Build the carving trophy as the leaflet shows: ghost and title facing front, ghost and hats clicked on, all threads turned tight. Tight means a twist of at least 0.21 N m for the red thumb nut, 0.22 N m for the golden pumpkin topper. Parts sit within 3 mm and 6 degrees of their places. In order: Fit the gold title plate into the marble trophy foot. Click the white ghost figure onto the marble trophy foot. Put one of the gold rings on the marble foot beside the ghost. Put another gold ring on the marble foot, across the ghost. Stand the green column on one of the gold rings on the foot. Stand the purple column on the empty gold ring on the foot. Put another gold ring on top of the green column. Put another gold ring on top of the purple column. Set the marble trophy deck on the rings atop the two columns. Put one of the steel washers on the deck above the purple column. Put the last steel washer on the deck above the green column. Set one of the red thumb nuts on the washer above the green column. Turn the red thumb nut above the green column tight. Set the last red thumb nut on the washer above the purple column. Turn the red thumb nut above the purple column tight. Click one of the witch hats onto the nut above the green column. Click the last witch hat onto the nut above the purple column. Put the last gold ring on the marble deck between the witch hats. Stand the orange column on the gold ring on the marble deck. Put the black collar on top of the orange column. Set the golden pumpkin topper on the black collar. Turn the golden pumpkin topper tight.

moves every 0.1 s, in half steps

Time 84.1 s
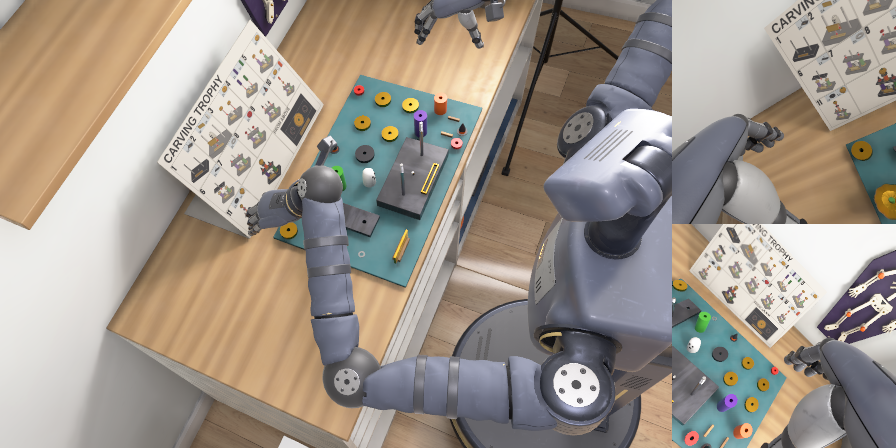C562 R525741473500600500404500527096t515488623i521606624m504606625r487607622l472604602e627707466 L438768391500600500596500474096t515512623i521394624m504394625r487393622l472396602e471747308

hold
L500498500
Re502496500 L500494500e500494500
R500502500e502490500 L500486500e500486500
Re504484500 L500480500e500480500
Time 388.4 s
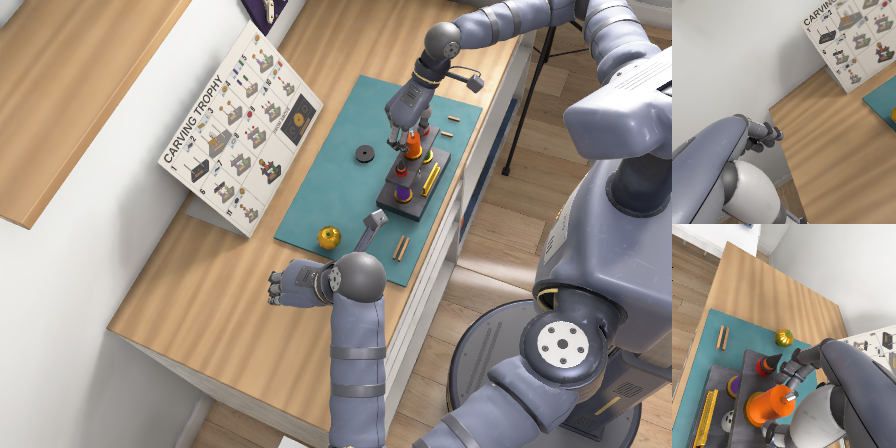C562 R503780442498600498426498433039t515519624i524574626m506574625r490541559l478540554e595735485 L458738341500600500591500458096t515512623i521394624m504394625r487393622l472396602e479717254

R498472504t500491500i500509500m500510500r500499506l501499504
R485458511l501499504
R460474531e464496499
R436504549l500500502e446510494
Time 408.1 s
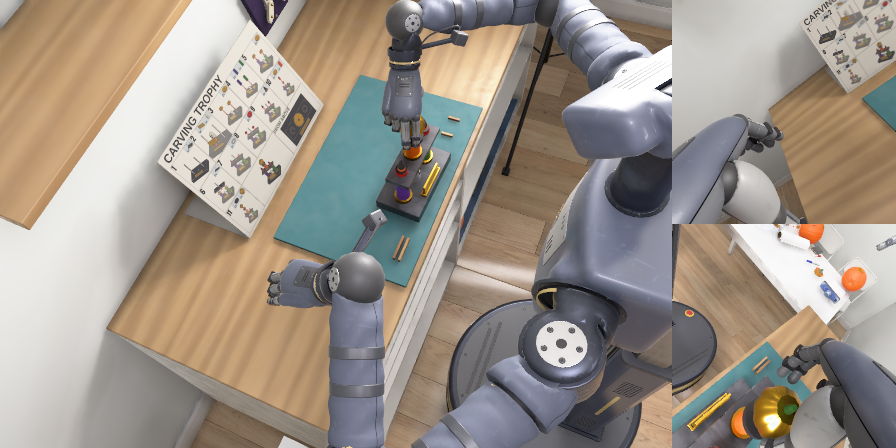C562 R505766438501600502486502401066t512503624i524584625m507585625r490540566l479539560e578734484 L458738341500600500591500458096t515512623i521394624m504394625r487393622l472396602e479717254

R540498533t504507500
R507498563
R467500532t500501500
R440502503t499499500
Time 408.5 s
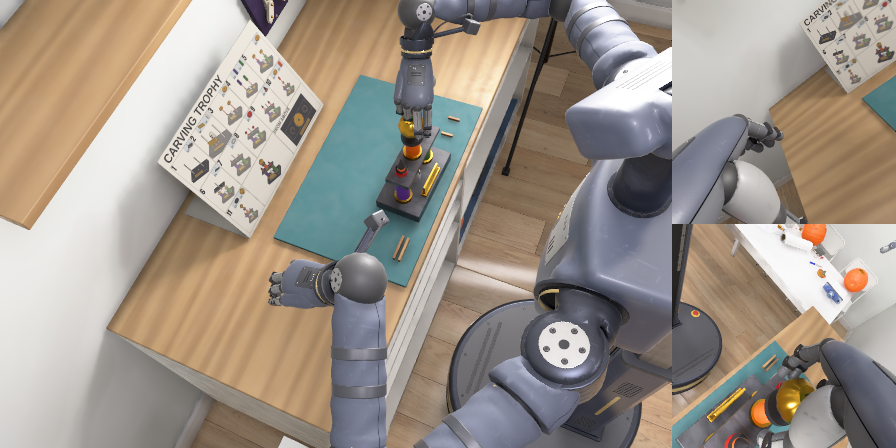C562 R508765444501600501486501401062t516510624i524585625m508590626r490540566l479539560e581734485 L458738341500600500591500458096t515512623i521394624m504394625r487393622l472396602e480717254

R430502519m498494500
R440502518m498493499
R460504469i499493500
R493504437i499492500m500499500e479504492
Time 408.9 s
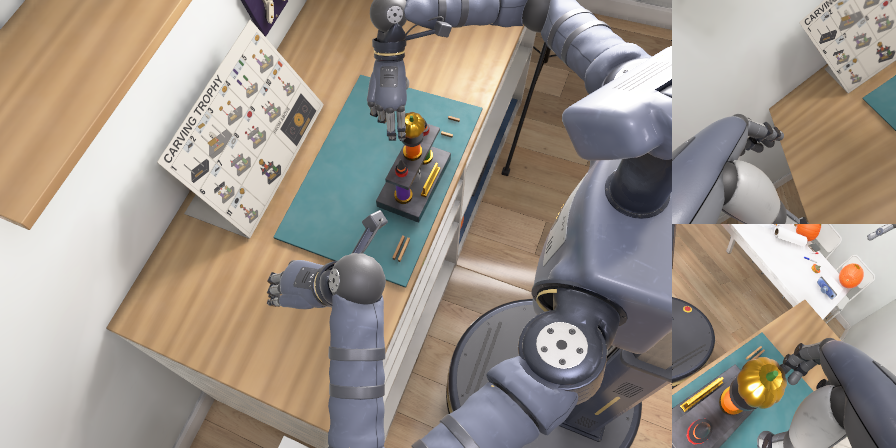C562 R496766443502600501486502401061t515509624i524586625m506583625r490540566l479539560e570735482 L458738341500600500591500458096t515512623i521394624m504394625r487393622l472396602e480717254

R533500466i500498500m500501500e523496508
R558496498
R567498485i500501500m500501500
R559498484t504504501i500501500
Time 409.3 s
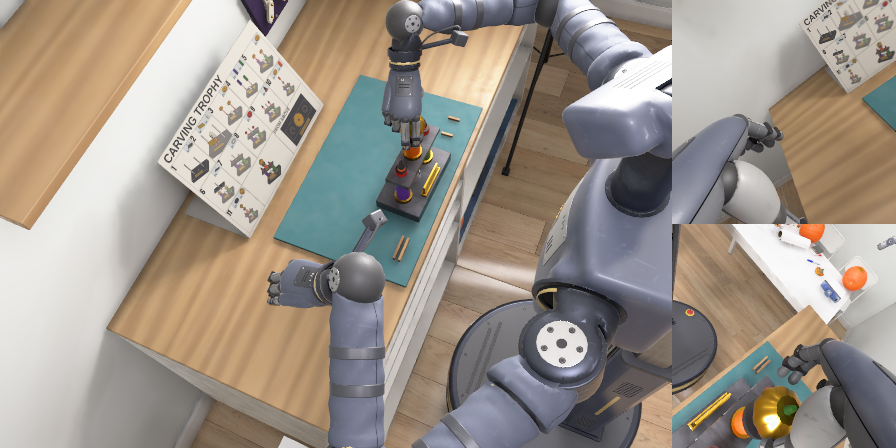C562 R505766438501600502486502401066t512503624i524584625m506584625r490540566l479539560e577734484 L458738341500600500591500458096t515512623i521394624m504394625r487393622l472396602e479717254

R540498533t504507501
R509498565
R469502534t500501500
R440504503t499499500
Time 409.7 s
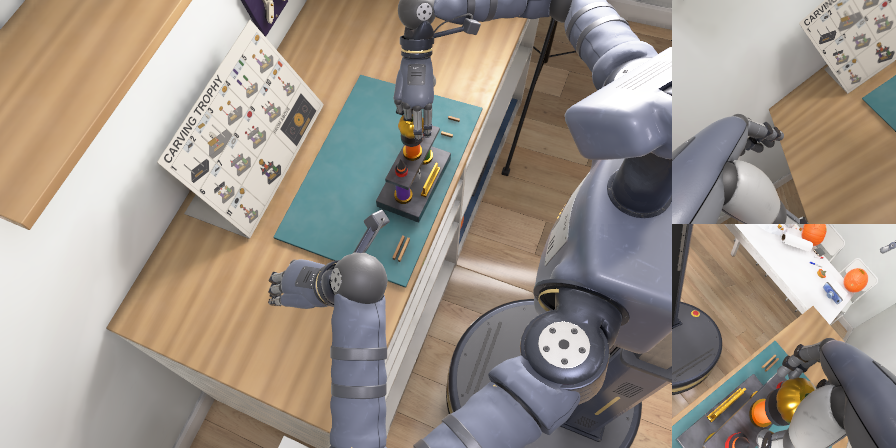C562 R508766445501600501486501401063t516510625i524584625m507590625r490540566l479539560e581734485 L458738341500600500591500458096t515512623i521394624m504394625r487393622l472396602e480717254

R429504517m499494500
R440502518m499493500
R460502469
R493502437i499493501m500499500e479504492
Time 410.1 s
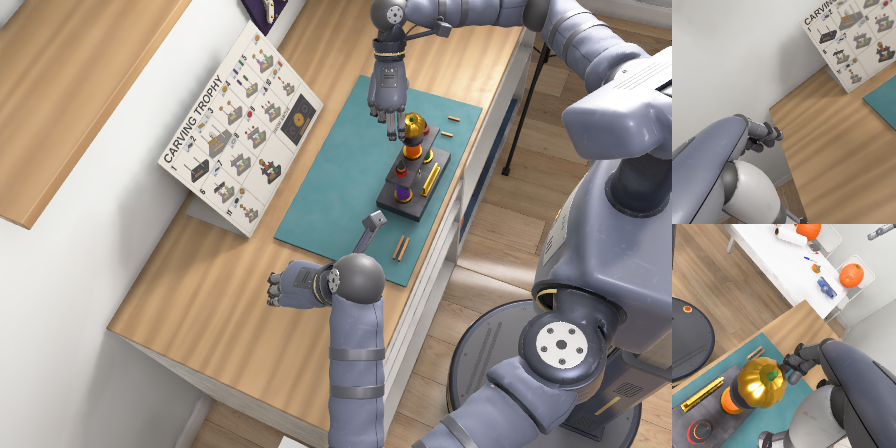C562 R496766443502600501486502401061t515509625i524586625m506583625r490540566l479539560e570735482 L457738341500600500591500458096t515512623i521394624m504394625r487393622l472396602e480717254

R533500466i500498500m500501500e523496508
R558498498m500502500
R567500485i500501500
R559498484t505505500
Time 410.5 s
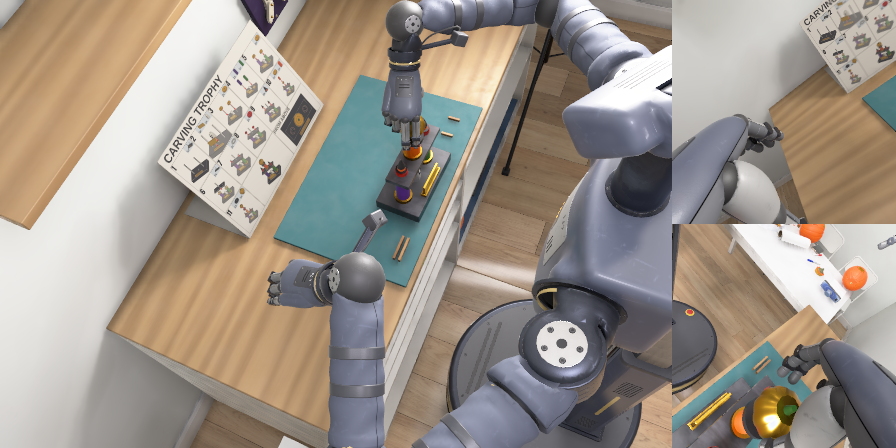C562 R505766438501600502486502401066t512503624i524584625m506585625r490540566l479539560e577735484 L458738341500600500591500458096t515512623i521394624m504394625r487393622l472396602e479717254

R540498533
R507498565
R469502534t499500500
R442502502
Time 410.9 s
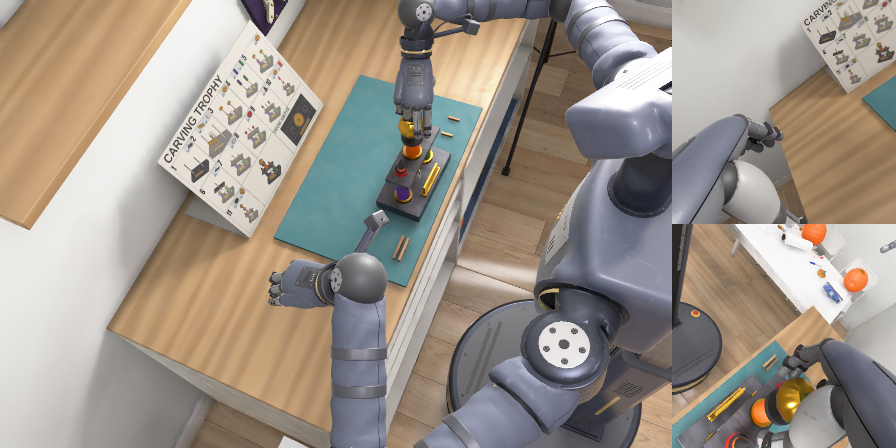C562 R508766445501600501486501401063t516509624i524585626m508591625r490540566l479539560e581734485 L458738341500600500591500458096t515512623i521394624m504394625r487393622l472396602e480717254

R431502517m499493500
R438502517m499493500
R460504469i499493500m499495500e459500489
R493502437i499492500m500499500
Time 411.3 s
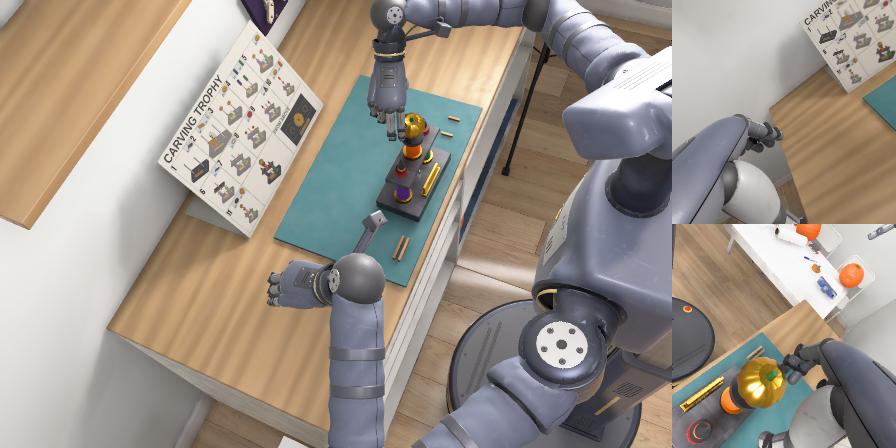C562 R496766443502600501486502401061t515509624i524586625m506583625r490540566l479539560e570735482 L457738341500600500591500458096t515512623i521394624m504394625r487393622l472396602e480717254

R533498466i500498500m500501500
R558498498m500502500
R567500485t504502500i500501500
R559498484m500501500
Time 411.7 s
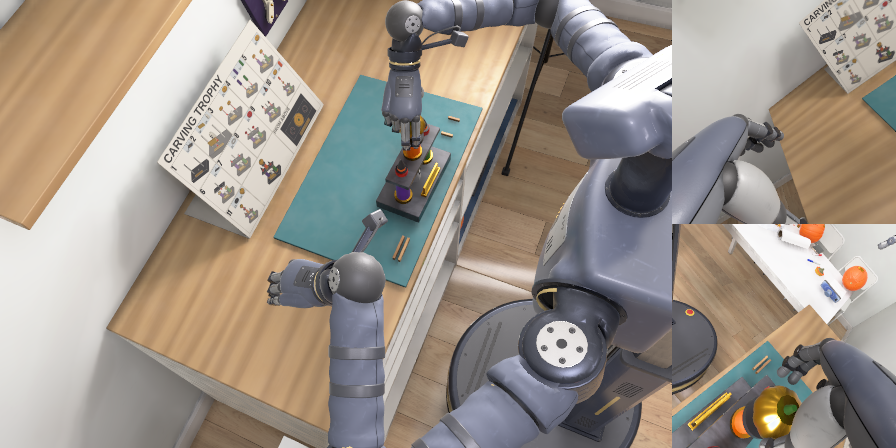C562 R505766438501600502486502401066t512503624i524584625m506584625r490540566l479539560e577735484 L458738341500600500591500458096t515512623i521394624m504394625r487393622l472396602e479717254

R540498533t504507501i500501500
R507498565
R469502532t500501500
R442502502t499499500
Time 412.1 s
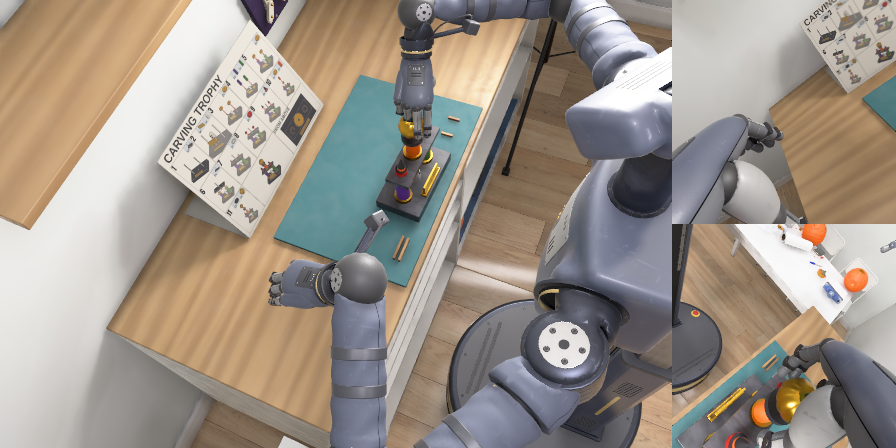C562 R508766444501600501486501401063t516510625i523585625m508590625r490540566l479539560e581734485 L458738341500600500591500458096t515512623i521394624m504394625r487393622l472396602e480717254

R430502519m499494500
R450502526m499493500
R498502494i499493500
R535502467i499490501m500499500e525494508
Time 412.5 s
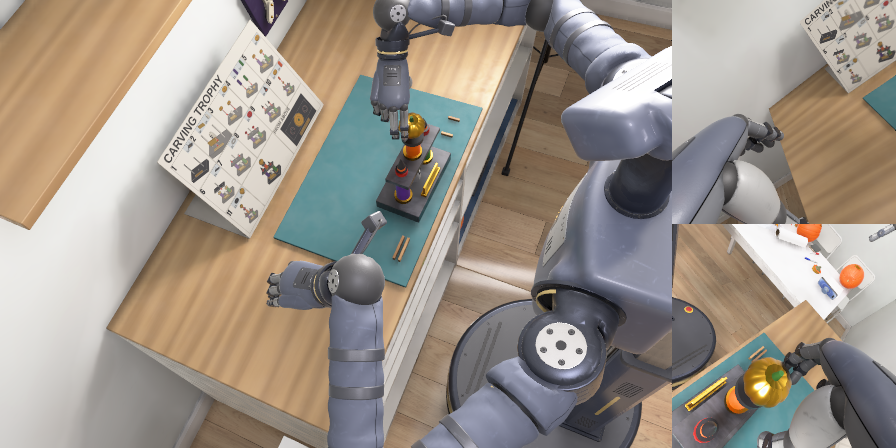C562 R499766445502600501486501401063t515509625i523589625m506583625r490540566l479539560e573735483 L457738340500600500591500458096t515512623i521394624m504394625r487393622l472396602e480717254

R532500472i500492500m500501500e523492508
Ri500496500m500502500e508498503
R498500498i500501500
hold
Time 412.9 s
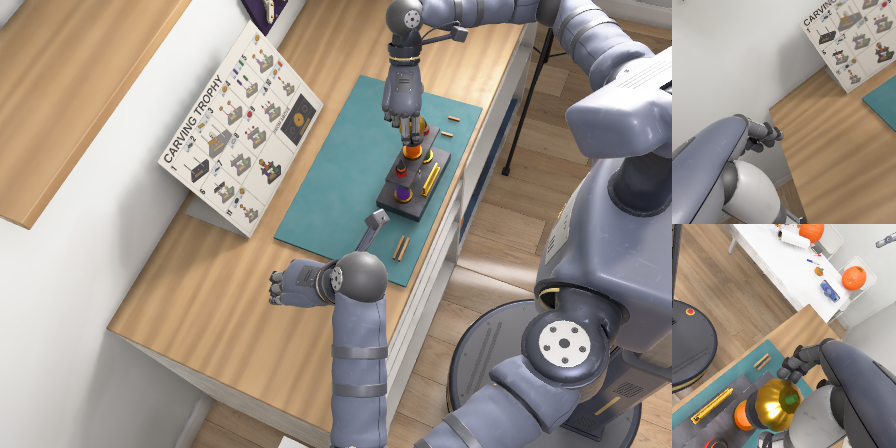C562 R503766442501600502486502401060t515509625i523582625m506585625r490540566l479539560e576734484 L458738341500600500591500458096t515512623i521394624m504394625r487393622l472396602e479717254

hold
R518500497i500501500
R532500500
R537498519
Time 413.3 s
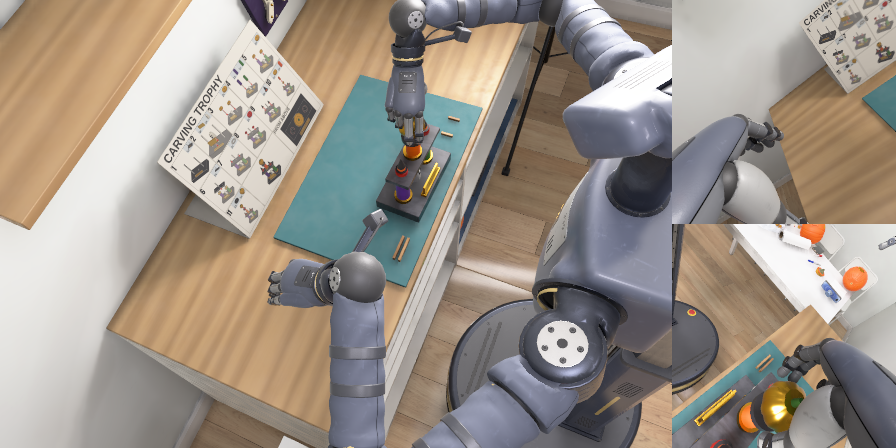C562 R506766442501600502486502401061t515509625i523584626m506585625r490540566l479539560e579734484 L458738341500600500591500458096t515512623i521394624m504394625r487393622l472396602e479717254

R527498534
R491500515
R452502494m500494500
R431504509m499491499
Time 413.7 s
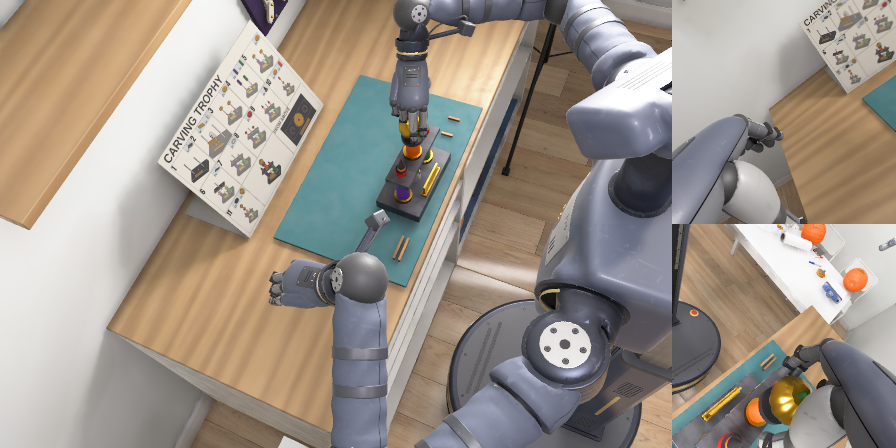C562 R506766444501600501487501401064t515509625i523585626m507590626r490540566l479539560e578734484 L458738341500600500591500458096t515512623i521394624m504394625r487393622l472396602e480717254

R434502525m499491499
R455504487
R481504438i500492500m500499500
R520502453i500497500m500502501
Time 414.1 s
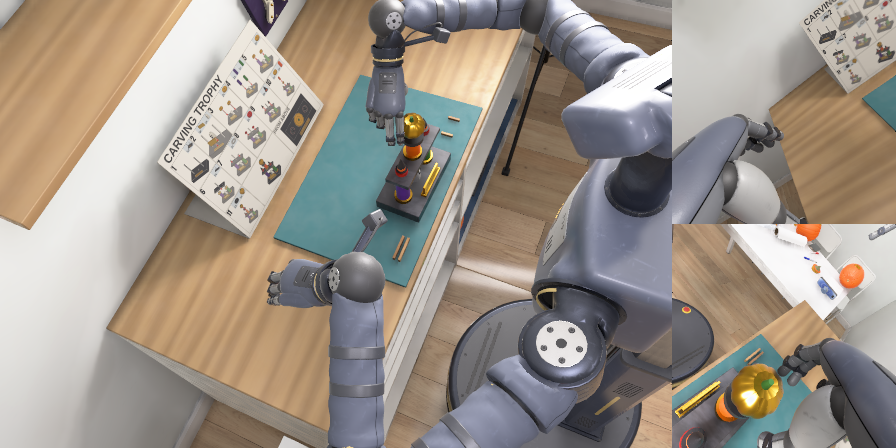C562 R496767440502600501486502401060t515509625i523585625m506582625r490540566l479539560e569736481 L458738341500600500591500458096t515512623i521394624m504394625r487393622l472396602e479717254

R553498494i501500500m500503501e549492516
R567498493i500501500m500502500e563488519
R564498477t505504500
R545498515
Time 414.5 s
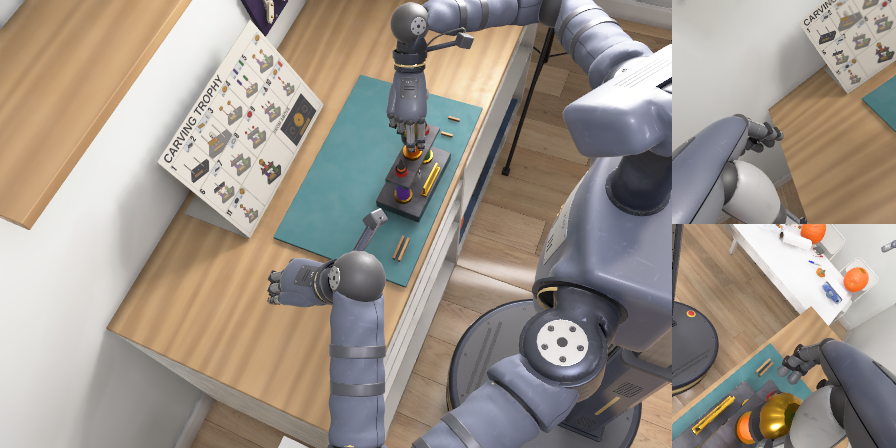C562 R507767437501600502486502401065t514504624i524585625m506584625r490540566l479539560e579735484 L458738341500600500591500458096t515512623i521394624m504394625r487393622l472396602e479717254

R519498564t503507500
R480500549t500502500
R447502506t499500500
R431502511t499499500
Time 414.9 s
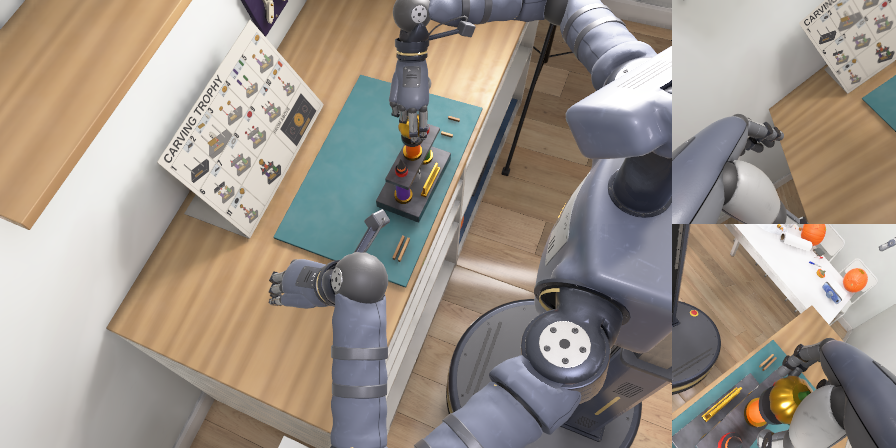C562 R505766444501600501487501401063t516510624i524585625m508590625r490540566l479539560e579735484 L458738341500600500591500458096t515512623i521394624m504394625r487393622l472396602e480717254

R434502525m498493500
R453502486i499495500m499495500
R481502438i499492500m500499500
R522500454e510502503
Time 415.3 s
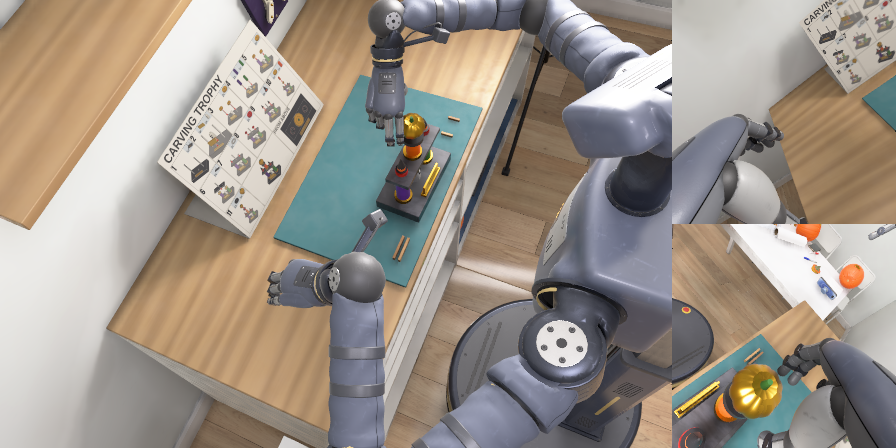C562 R496767440502600501486502401060t515509624i524585625m506583625r490540566l479539560e569736481 L458738341500600500591500458096t515512623i521394624m504394625r487393622l472396602e480717254

R555498494i500500501m500502500e551490518
R567498493i500501500m500501500
R564500477t505503501i500501500
R545500515t505506501
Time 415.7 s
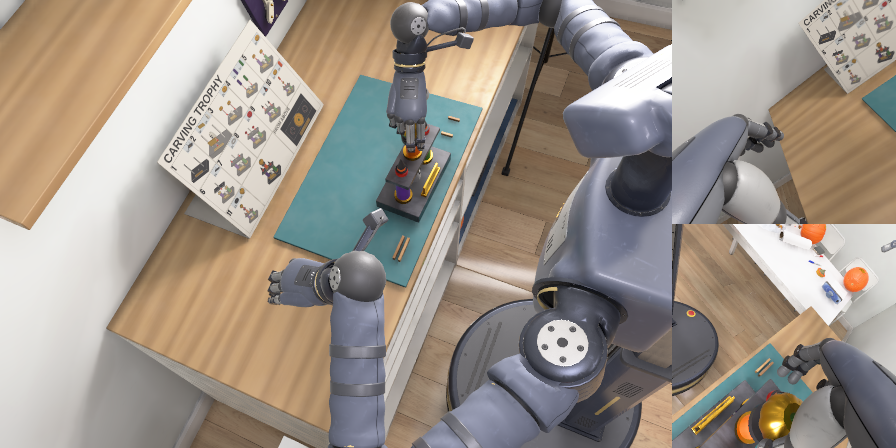C562 R507767437501600502486502401066t514504624i524585625m506585625r490540566l479539560e579735484 L458738341500600500591500458096t515512623i521394624m504394625r487393622l472396602e479717254

R519498564t503507501
R480500549t500502500
R447502506
R431502511
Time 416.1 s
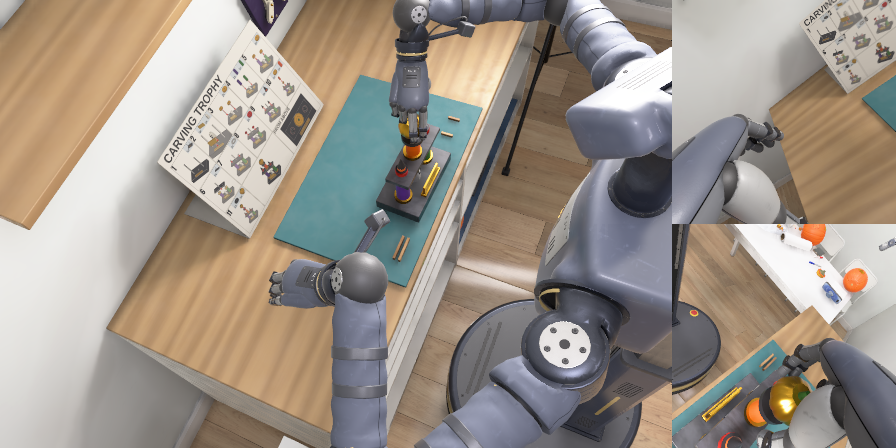C562 R505766444501600501487501401063t516510625i524585625m507590625r490540566l479539560e578735484 L458738341500600500591500458096t515512623i521394624m504394625r487393622l472396602e480717254

R436502525t499499500m499493500
R455502487m499495500
R481502438i499491501m500499500
R522500454i500496501e510500503
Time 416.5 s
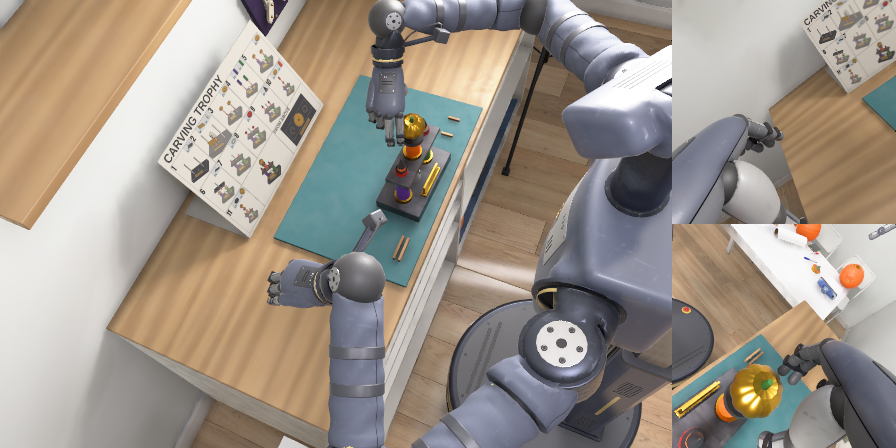C562 R496767440502600501486502401060t515509625i524585625m506583625r490540566l479539560e569736481 L458738341500600500591500458096t515512623i521394624m504394625r487393622l472396602e480717254

R553498494i500499500e551488518
R567498493i500501500m500501500e563490519
R564498477t505504500e553498512
R547498516
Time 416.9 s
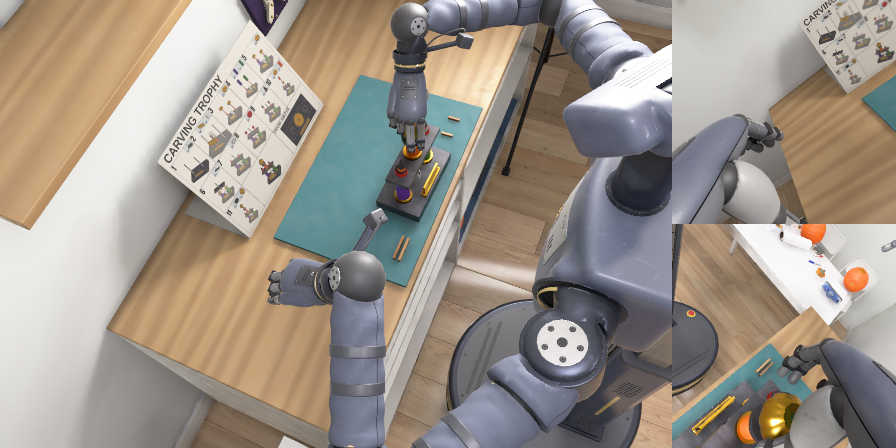C562 R507767437501600502486502401065t514504624i524584626m506585625r490540566l479539560e579735484 L458738341500600500591500458096t515512623i521394624m504394625r487393622l472396602e479717254

R519498564t503507500
R478500548t500502500
R447502506t499500500
R431504511t499499500m499494500
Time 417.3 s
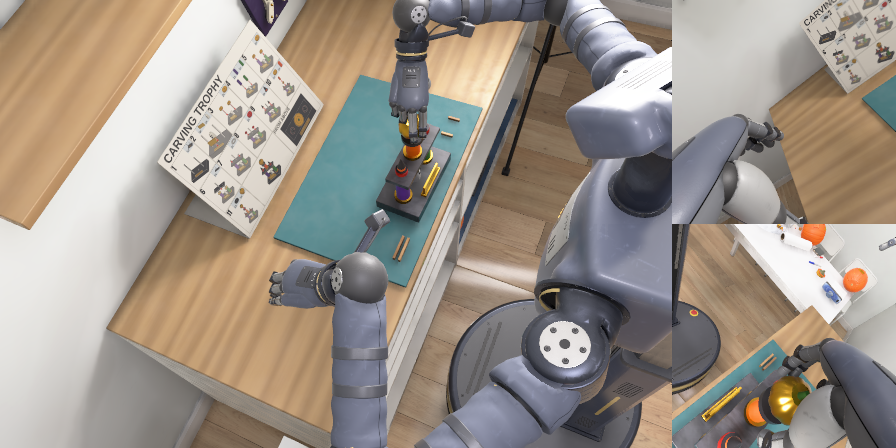C562 R505767444501600501487501401063t516510624i524585626m507590626r490540566l479539560e578735484 L458738341500600500591500458096t515512623i521394624m504394625r487393622l472396602e480717254

R440502529m499493500
R486502505i499495500m499495499
R530502470i499491500m500499500
R536500469i500492500m500501500
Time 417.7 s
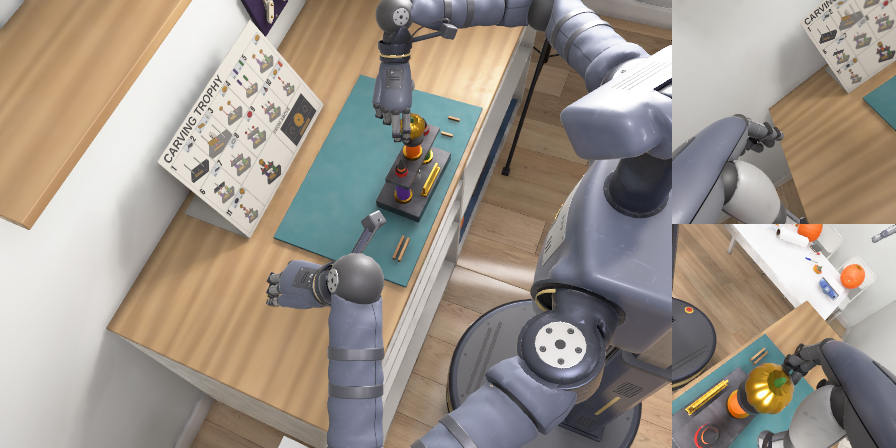C562 R501767444502600501486502401060t515509624i523587625m506583625r490540566l479539560e575736483 L457738341500600500591500458096t515512623i521394624m504394625r487393622l472396602e480717254

hold
Ri501500500m500501500
R496502498i500502500
hold
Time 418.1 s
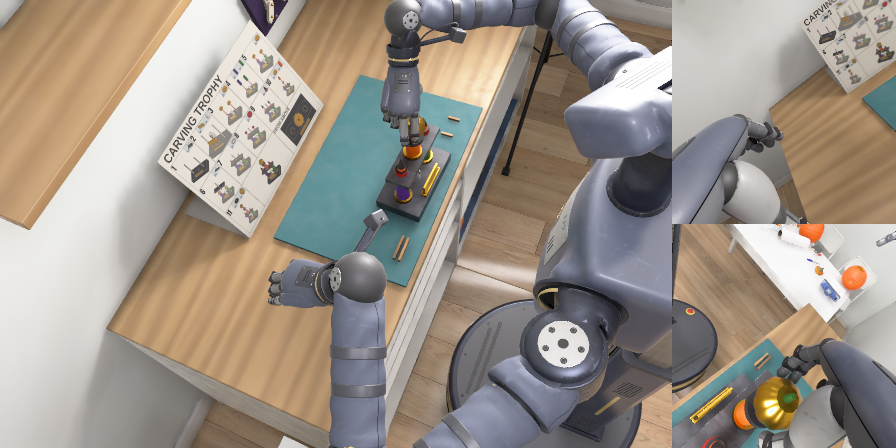C562 R503767442502600502486502401060t515509624i524583625m506584625r490540566l479539560e576736483 L458738341500600500591500458096t515512623i521394624m504394625r487393622l472396602e480717254

R502500500
R504498500500494500500i500501500
R502498500500470500500
R498500500500442500500e449494488
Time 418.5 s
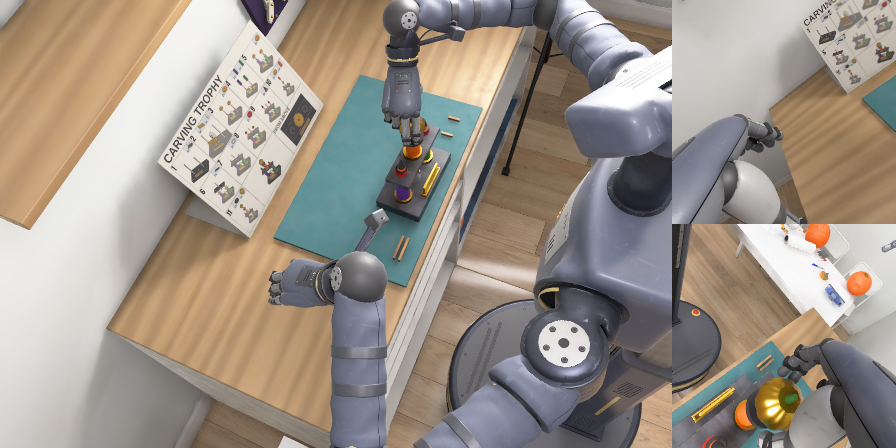C562 R503767442501600502495502400060t515509624i523585625m506584625r490540566l479539560e574736483 L458738341500600500591500458096t515512623i521394624m504394625r487393622l472396602e480717254

R498502500498426498500
R498500500498424498500e437486481
R500500498500424498500e441466485
R502498498500430500500e451452490
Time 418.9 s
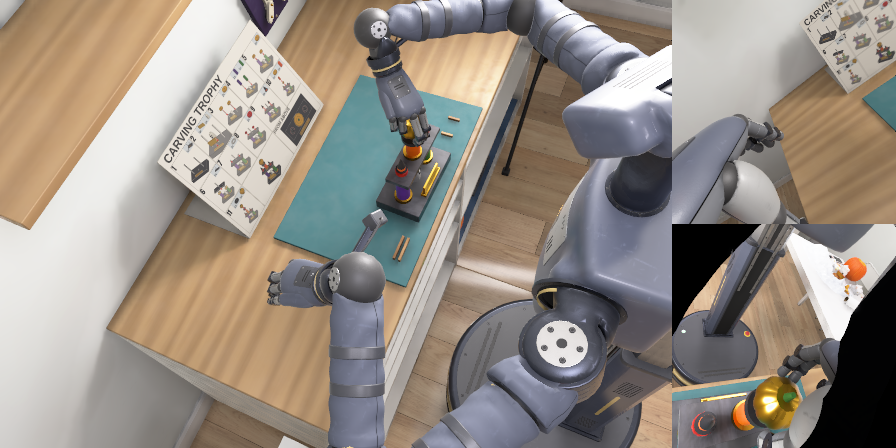C562 R503767442501600501548501412060t515509624i523585625m506584625r490540566l479539560e561732479 L458738341500600500591500458096t515512623i521394624m504394625r487393622l472396602e479717254

R502498500500456500500
hold
hold
hold
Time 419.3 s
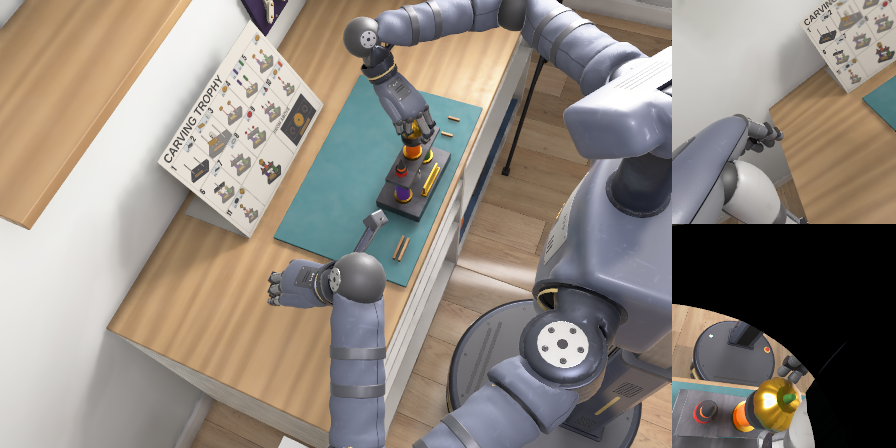C562 R503767442501600502565500424060t515509624i523585625m506584625r490540566l479539560e557728478 L458738341500600500591500458096t515512623i521394624m504394625r487393622l472396602e480717254

hold
Rt500504500i500496500m500496500
Rt500512500i500488500m500488500e500492502
R498500500t500512500i500488500m500488500
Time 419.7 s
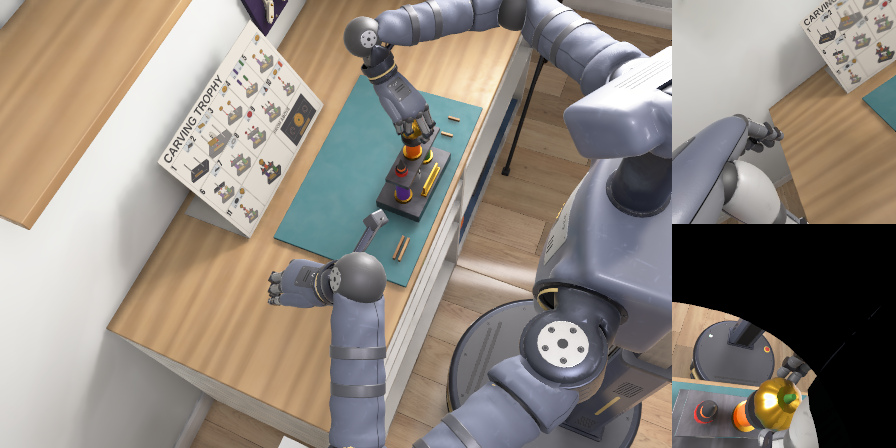C562 R503767442501600502564501423052t515513624i523580625m506580625r490540566l479539560e557728478 L458738341500600500591500458096t515512623i521394624m504394625r487393622l472396602e480717254

Rt500505500i500499500m500499500l500500499
Rt501520496i499492499m500492497r500500498l500500498
Rt503537489i498484497m500484494r500500497l501500497
R500502500500504500500t504543485i498479495m499480493e506490504
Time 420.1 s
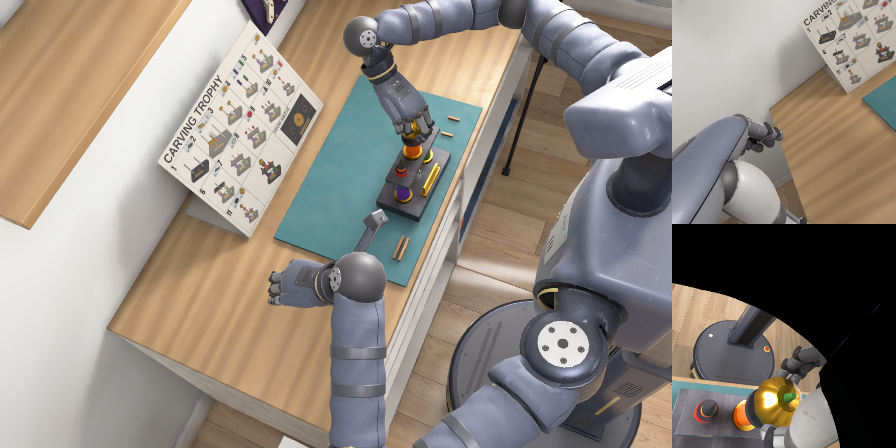C562 R503767442501600502564501423047t515517624i524579626m506579625r490540564l479539558e557727478 L458738341500600500591500458096t515512623i521394624m504394625r487393622l472396602e479717254

R500500498500526500500i498478495m499480493r500500497l501501497e519486511
R502500498500550500500t504544484i498475494m499476492r500500497
R502500498500562502500l500500498
R500502498500566502500r500500497l500500498
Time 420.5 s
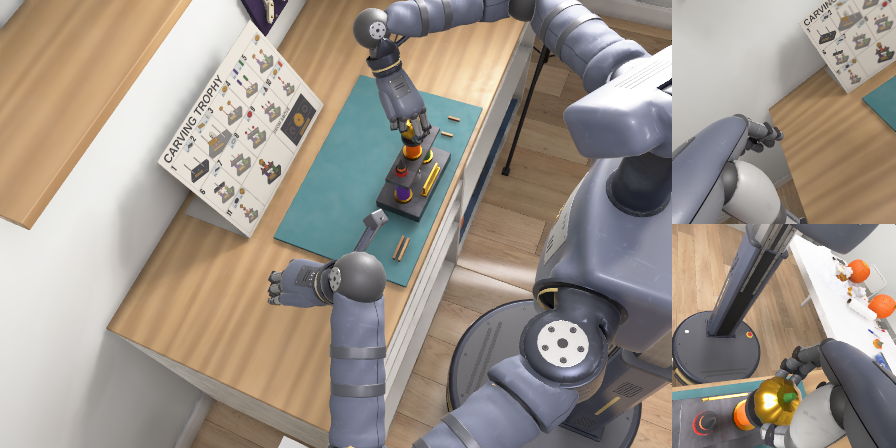C562 R503767442501600502538501408046t515517625i525578625m506578625r491540561l479540555e564726482 L458738341500600500591500458096t515512623i521394624m504394625r487393622l472396602e479717254

R500502498500566500500t504542485i497477495m500478493l500500498
R500502498500566500500t504539487i497479496m500480494r500500497l500501498
R500502500500564502500t504537488i497481496m500482495r499501498l500501498
R500502500500564502500t504535489i498483496m500483495l500501498
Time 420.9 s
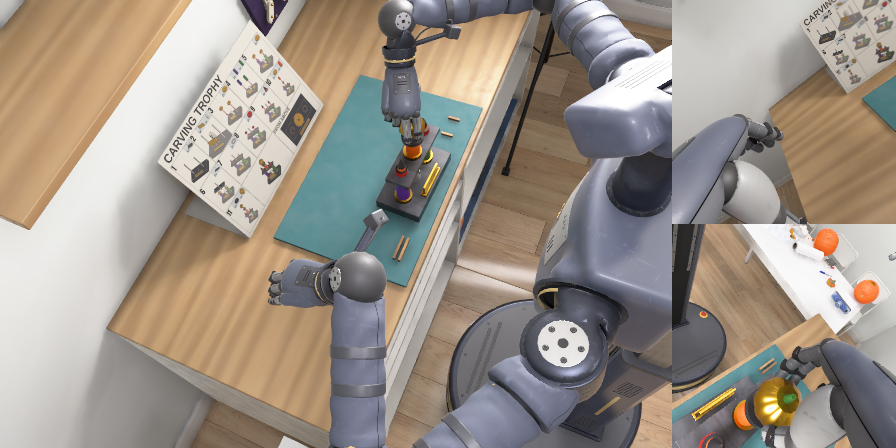C562 R503767442502600502491502400046t514516625i524577625m506578625r490540558l479541553e576726485 L458738341500600500591500458096t515512623i521394624m504394625r487393622l472396602e480717254

R500502500500566502500t504533491i498483497m499484496r500501499
R500500500502566502500i498484497r500501499l500501499
R498500500502566500500t506533491m499484496
R498502500500566500500t507532491r500501499
